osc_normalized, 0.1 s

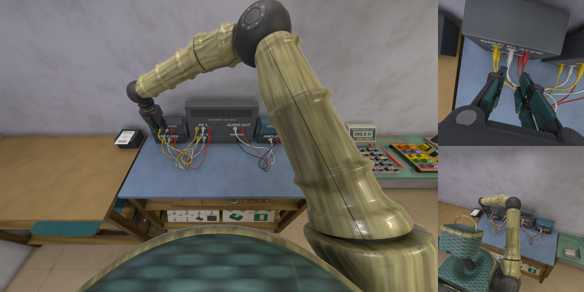R 737 305 190, 24 -2 -97, -10 -100 0, 26. Base. Head 0 46. Camera 131 -1 678, 70 0 -72, 0 -100 0

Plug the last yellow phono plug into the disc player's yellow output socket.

[-0.076, -0.128, 0.092, -0.023, -0.134, -0.077, 0.54, 0.000, 0.000, 0.000, 0.000, 0.000]
